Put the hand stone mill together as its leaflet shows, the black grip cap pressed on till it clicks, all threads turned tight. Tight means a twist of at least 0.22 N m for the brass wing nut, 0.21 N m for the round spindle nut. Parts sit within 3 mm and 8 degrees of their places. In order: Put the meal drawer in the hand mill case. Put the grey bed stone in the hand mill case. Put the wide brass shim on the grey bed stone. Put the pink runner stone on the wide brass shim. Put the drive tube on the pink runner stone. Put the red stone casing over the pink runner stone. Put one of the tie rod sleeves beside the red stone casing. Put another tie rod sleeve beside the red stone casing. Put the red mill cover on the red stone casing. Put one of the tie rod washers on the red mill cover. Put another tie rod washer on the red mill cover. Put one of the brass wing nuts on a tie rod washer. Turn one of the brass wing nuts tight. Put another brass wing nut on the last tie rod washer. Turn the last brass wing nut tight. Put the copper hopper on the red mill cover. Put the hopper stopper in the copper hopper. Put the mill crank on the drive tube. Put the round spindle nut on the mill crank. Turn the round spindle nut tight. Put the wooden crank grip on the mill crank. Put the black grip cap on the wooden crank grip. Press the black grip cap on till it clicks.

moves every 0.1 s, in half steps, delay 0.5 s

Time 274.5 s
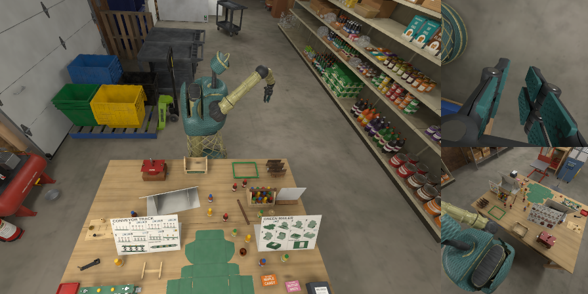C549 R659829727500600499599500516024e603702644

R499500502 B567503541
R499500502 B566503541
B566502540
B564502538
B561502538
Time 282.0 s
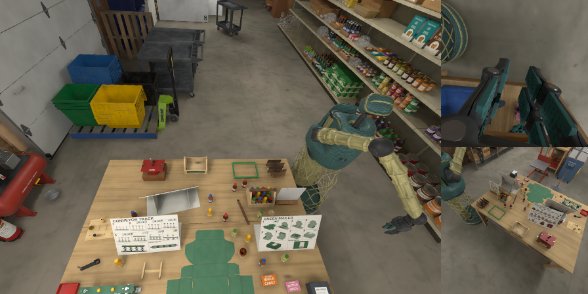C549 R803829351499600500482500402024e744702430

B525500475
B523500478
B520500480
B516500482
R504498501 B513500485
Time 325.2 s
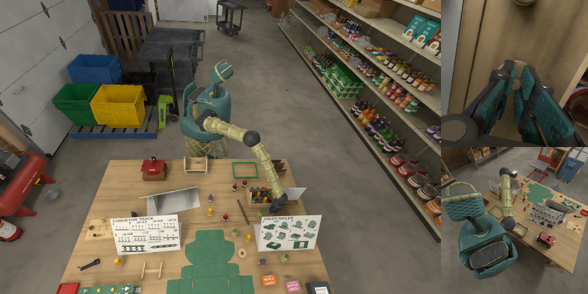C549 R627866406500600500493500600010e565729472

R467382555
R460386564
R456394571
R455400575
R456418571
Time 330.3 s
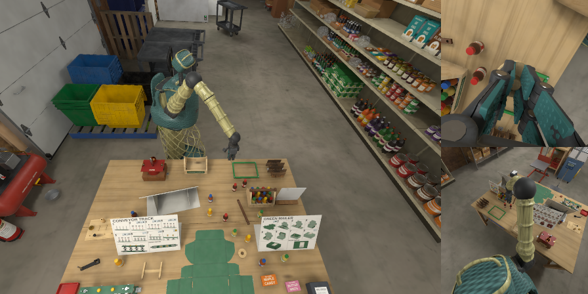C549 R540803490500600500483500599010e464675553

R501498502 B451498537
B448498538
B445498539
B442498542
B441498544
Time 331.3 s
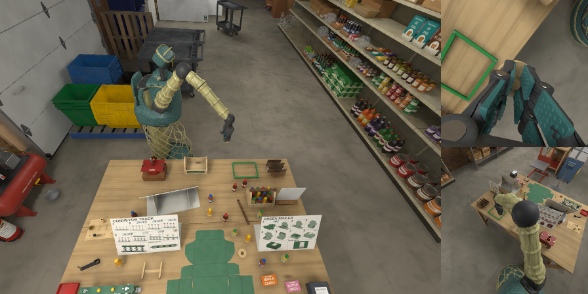C549 R531803539500600500460500591010e443675580

B429496552
R499500502 B429496553
B427496553
B426496553
B425496554
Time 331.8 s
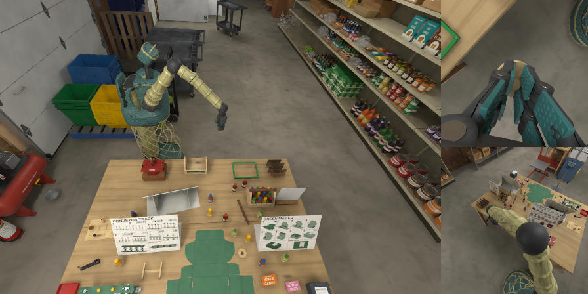C549 R518803573500600500444500583010e424675597

B424496555
B424496556
B423496557
B423496557
B424496556
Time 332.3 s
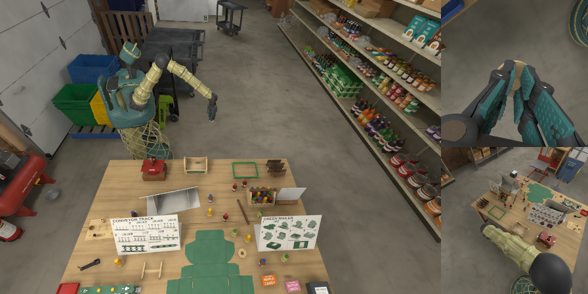C549 R496804608500600500428500569010e399675612

B423496556
B423495557
B424495557
B423496555
B424496554
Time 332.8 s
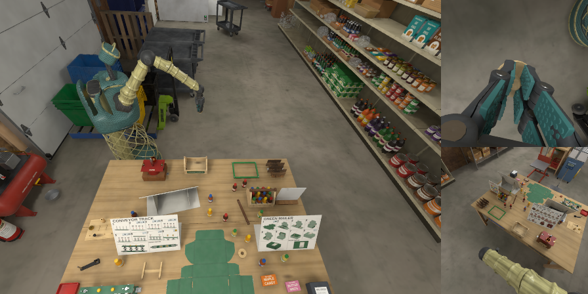C549 R464804639500600500415500553010e369675622

B425496555
B426496554
B428496553
B429496552
B430496550
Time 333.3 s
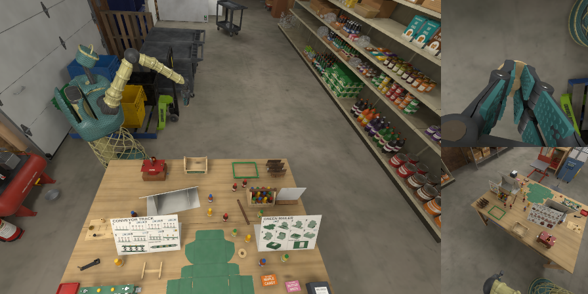C549 R428804662500600500406500533010e338675625

B432496548
B433497547
B435497545
B438497544
B439497543
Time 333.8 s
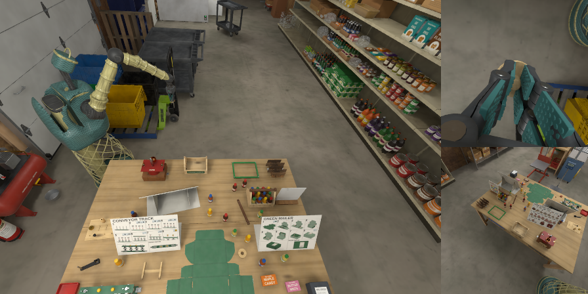C549 R388804677500600500401500513010e308675622

B442497540
B444498539
B446498536
R502500499 B449498535
B452498533
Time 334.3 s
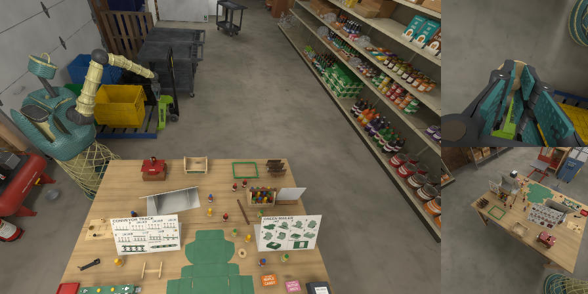C549 R351804682500600500400500494010e283675614

B454499531
B457499528
B460499528
B464499526
R499500502 B467499523
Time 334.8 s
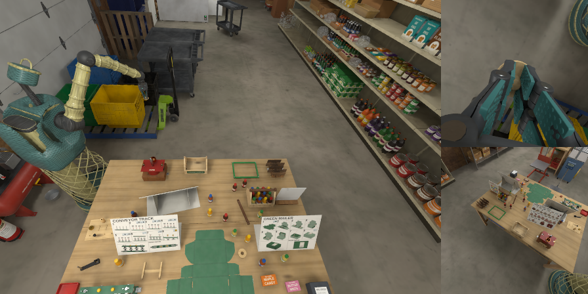C549 R320803682500600500402500479010e263675604

B470499520
B472500517
R503500497 B476500515
B480500514
B482500513
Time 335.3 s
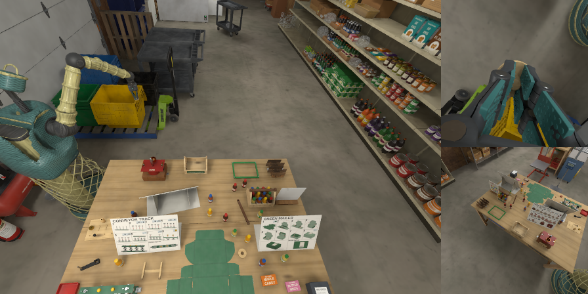C549 R297803678500600500406500467010e249675594

B486500510
R498498499 B490500509
B493500507
hold
B499500500
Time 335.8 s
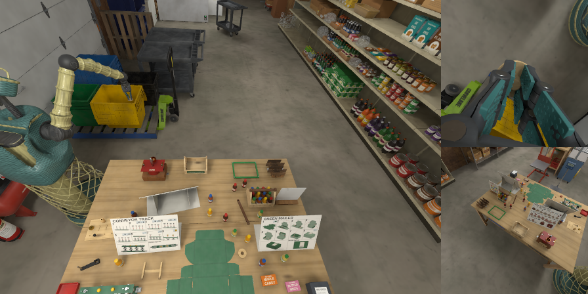C549 R284803673500600500408500461010e242675586

B500500496
B500500489
B500500481
B500500474
B500500468
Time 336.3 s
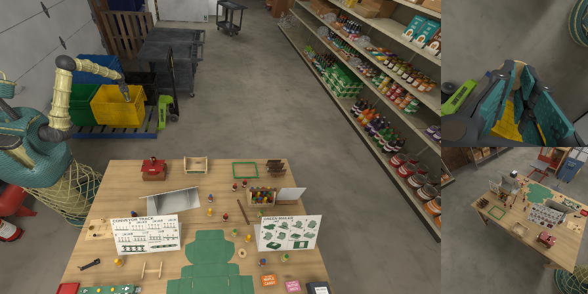C549 R279803671500600500409500459010e239675583

R501500498 B500500462
B500500456
R501498498 B500500450
R501498498 B500500444
B500500440
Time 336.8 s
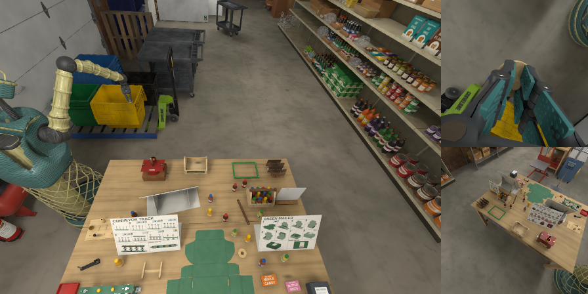C549 R288804664500600500407500464010e243675578

R501500498500502500500 B500500436
B500500432
B500500427
B500500424
R499498498 B500500420
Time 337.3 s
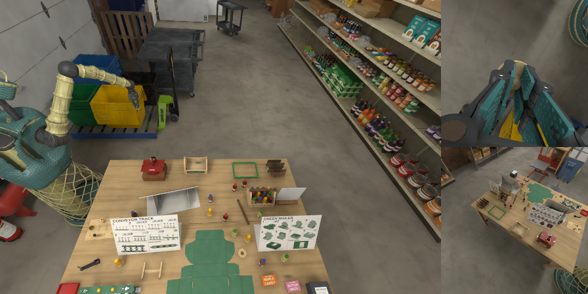C549 R314804637500600500402500480010e255675560

B500500418
B500500417
B500500416
B500500415
B500500414
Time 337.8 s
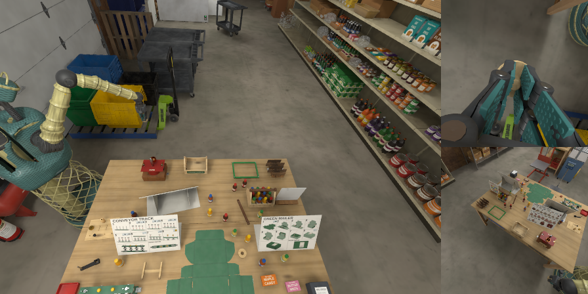C549 R343804590500600500400500507010e266675531

B499500415
B499500416
B500500417
B500500418
B500500420
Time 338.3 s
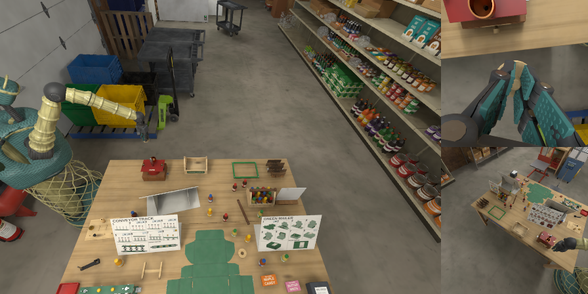C549 R360804525500600500407500538010e269675493

B500500423
B500500427
B500500430
B500500434
B500500439
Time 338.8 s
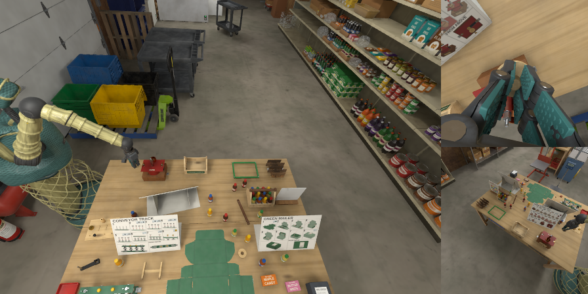C549 R355804451500600500426500567010e256675449

B500500444
R501498502 B500500449
B500500454
R501500504 B500500460
B499500466
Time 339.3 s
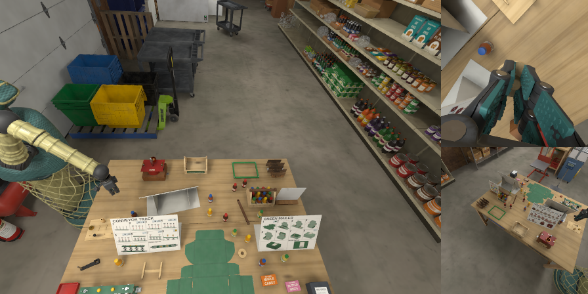C549 R334804399500600500446500584010e239675423

B499500472
B500500479
R501498502 B500500486
R505500503 B500500492
hold
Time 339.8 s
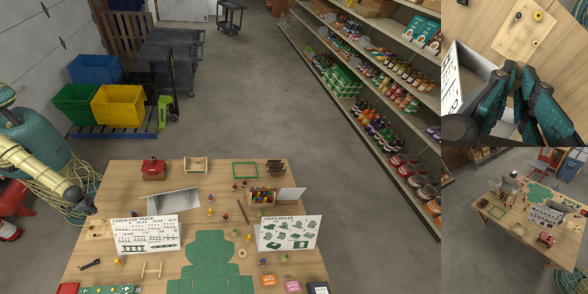C549 R313804369500600500462500592010e224675410

hold
R499498502
hold
hold
R500500500500498500500
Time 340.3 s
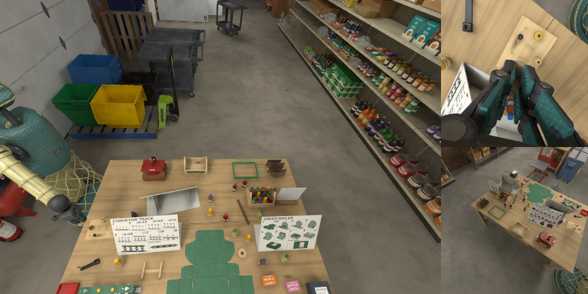C549 R305804359500600500467500594010e220675407

hold
hold
R507502520500496500500
R517506546500490500500
R528510574500484500500
R538514597500478500500
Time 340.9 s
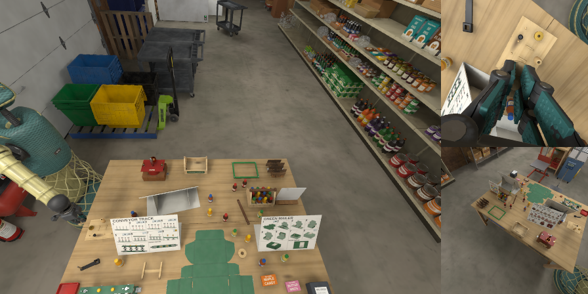C549 R305804359500600500466500594010e220675406

R541516610500476500500
R544516615500474500500
R544516615501474498500
R544518615502474499500e531510546
R545518613502474501500e533512546
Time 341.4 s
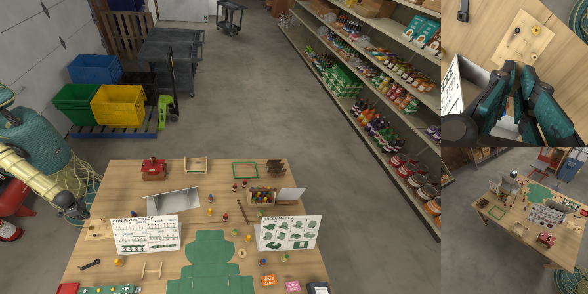C549 R308805368500600500460500592010e222675410

R546516616500474500500e531516546
R546518616501474498500e530518543
R544518615502474499500e532520544
R545516613502474499500
R545518613502474501500
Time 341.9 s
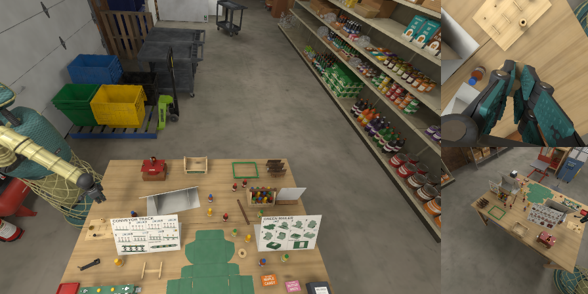C549 R321810402500600500437500578010e232677425

R544518615500474500500
R544518615501474498500
R544516615501474498500
R544516615502474499500
R545518613502474499500
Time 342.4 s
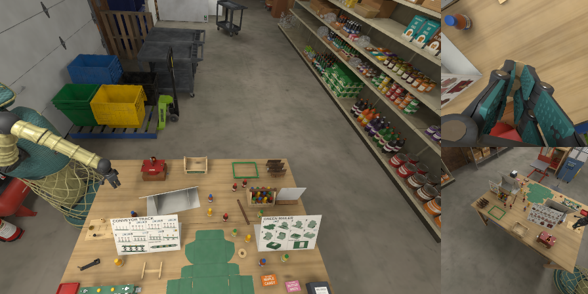C549 R332815429500600500422500562010e239682436

R545520611501476498500e535542555
R542522606500476500500e535544557
R535524596500478500500e535546530
R524526564502486499500e529538499
R515524531502492499500e520526493
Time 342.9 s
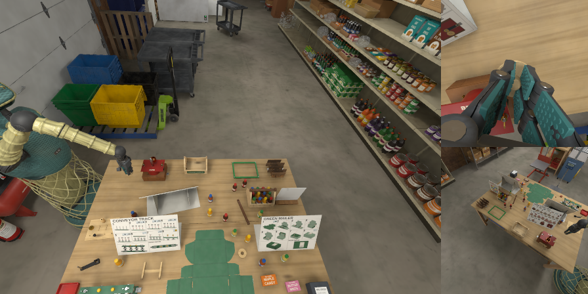C549 R345820464500600500408500539010e250692451

R506514510e510512494
hold
R499500502
hold
hold
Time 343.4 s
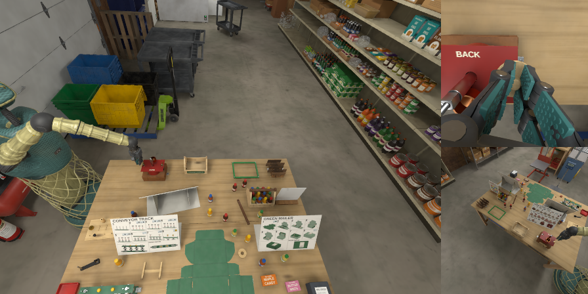C549 R354826487499600500402500522010e259703458

hold
hold
R501498498
hold
hold
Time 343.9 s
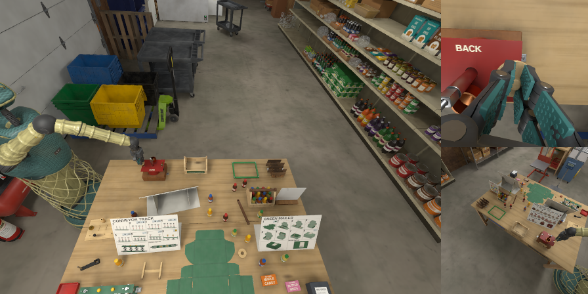C549 R354828488500600500402500521010e259704458

hold
hold
R499478502
R501454502
R507422506
R513404514
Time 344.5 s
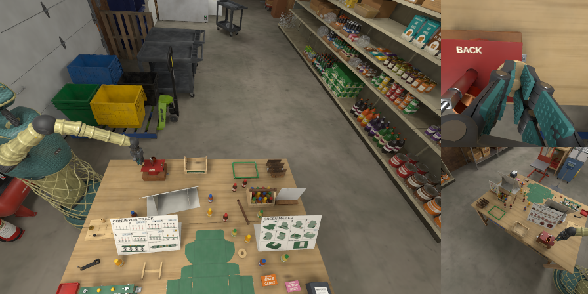C549 R355828488500600500402500521010e259704458

R527410524
R539434533
R551466542500502500500
R558496546e541558509
R553532543e548570505
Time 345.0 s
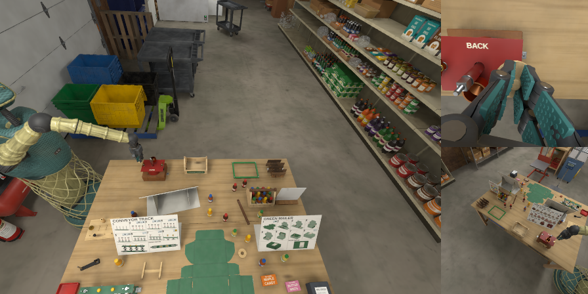C549 R356815489500600500402500521010e256700458

R545560535e549574503
R530586527e545572495
R518598517
R508582508
R501556502
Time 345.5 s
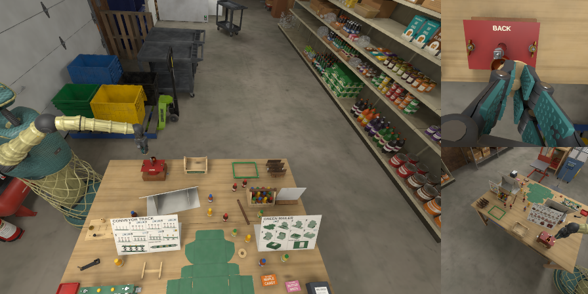C549 R369805499499600500402500522010e262709462

R498528499
hold
hold
hold
hold
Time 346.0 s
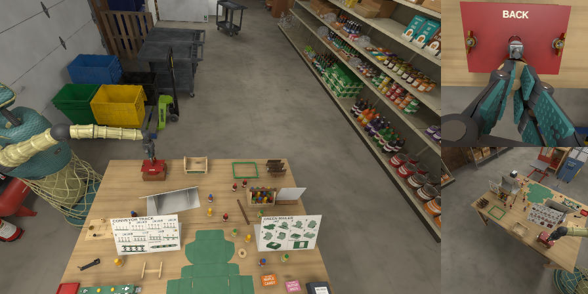C549 R374825503500600500402500522010e270722462

hold
R499500502
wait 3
R499504502
R499506502
R499508502
R498506499
R498506499
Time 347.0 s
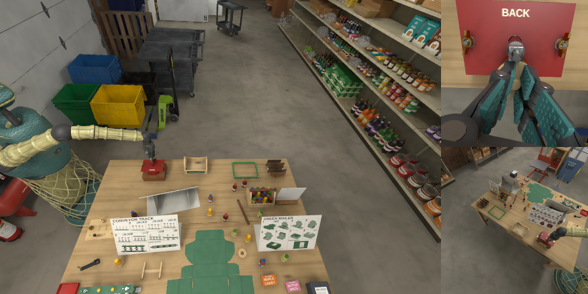C549 R374827504500600500402500522010e271724462

R500506500
R500508500
R500508500
R500506500
R499506502
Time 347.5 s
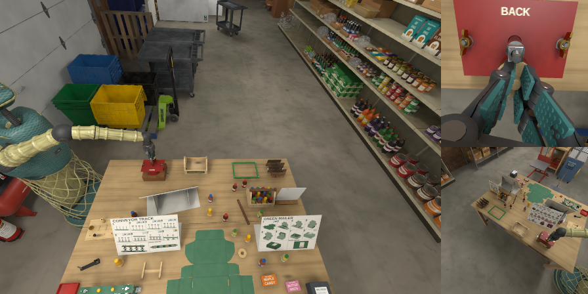C549 R374829504500600500402500522010e271724462

hold
hold
hold
R498502499
R498504499500502500515
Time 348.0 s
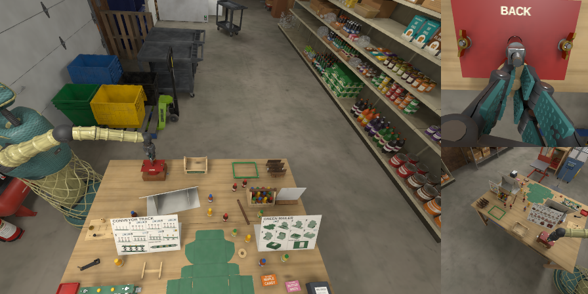C549 R374831504500600500402500522010e271726462

hold
R500500500
hold
hold
hold
R500474500
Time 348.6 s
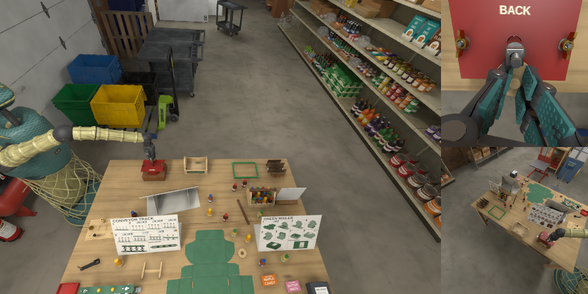C549 R373832504500600500403500523023e271726463

R499444498
R494412484500502500500
R488398466500504500500
R481398433500508500500
R470412401499514502500
R462438385499516502500
R460462376499518502518
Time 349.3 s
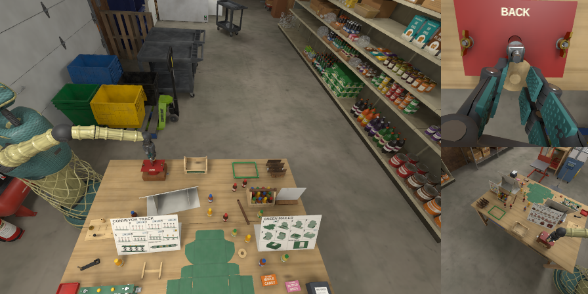C549 R373824503500600500403500523025e269720461

R461482372499518502500
R460492369499518502500
R459496367498518501500
R459498367498518501500
R458500371500518500500
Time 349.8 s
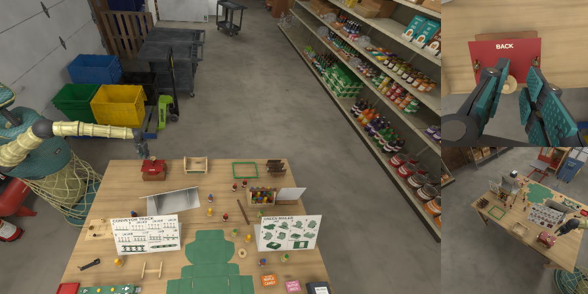C549 R366802481500600500406500533025e258701446

R458500369500520500500
R458498369499520502500
R460498371499518502500
R460500369498518501500
R460500371498518501500
